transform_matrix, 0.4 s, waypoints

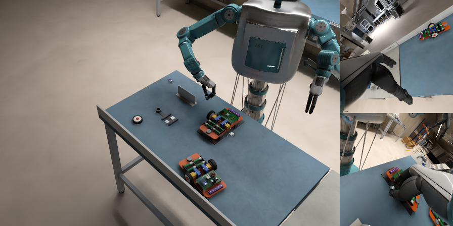R 357 -243 118, 0 4 -100, 12 99 4, 7, tips 15 36 124, 23 58 125, 5 58 126. L 467 280 327, 0 0 -100, -100 0 0, 96, tips 15 12 123, 21 -106 124, 4 -106 125. Base. Camera 1804 127 1389, -66 -28 -69, -39 92 0
right matrix: -0.992 0.123 0.003 0.357 0.123 0.992 0.040 -0.243 0.002 0.040 -0.999 0.118; gripper: 0.007; thumb: 0.015 0.036 0.124; index: 0.023 0.058 0.125; middle: 0.005 0.058 0.126
left matrix: 0.000 -1.000 0.000 0.467 -1.000 0.000 0.000 0.280 0.000 0.000 -1.000 0.327; gripper: 0.096; thumb: 0.015 0.012 0.123; index: 0.021 -0.106 0.124; middle: 0.004 -0.106 0.125
base: 0.000 0.000 0.000

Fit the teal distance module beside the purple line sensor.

right matrix: -0.836 0.548 0.024 0.366 0.549 0.835 0.041 -0.199 0.002 0.047 -0.999 0.115; gripper: 0.000; thumb: 0.018 0.063 0.113; index: 0.022 0.045 0.121; middle: 0.005 0.044 0.119
